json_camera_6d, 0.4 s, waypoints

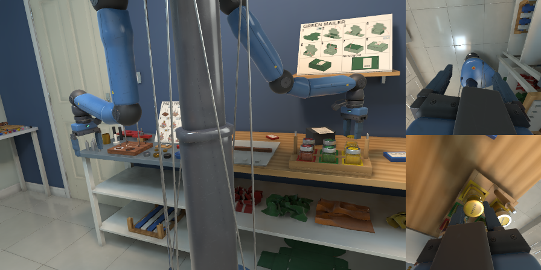R 646 -1 1210, 7 96 26, 34 22 -91, 46. L -496 63 1219, 7 96 26, 63 -25 74, 94. Base. Camera 1284, -7 -96 -26
{"right": {"position": [0.646, -0.001, 1.210], "rotation": [0.937, -0.150, 0.315, 0.342, 0.220, -0.914], "gripper": 0.046}, "left": {"position": [-0.496, 0.063, 1.219], "rotation": [-0.776, -0.107, 0.621, 0.626, -0.246, 0.740], "gripper": 0.094}, "base": [0.000, 0.000, 0.000]}

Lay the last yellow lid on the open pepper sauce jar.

{"right": {"position": [0.647, 0.018, 1.214], "rotation": [0.937, -0.157, 0.313, 0.342, 0.216, -0.915], "gripper": 0.042}, "left": {"position": [-0.496, 0.063, 1.219], "rotation": [-0.776, -0.107, 0.621, 0.626, -0.246, 0.740], "gripper": 0.094}, "base": [0.000, 0.000, 0.000]}
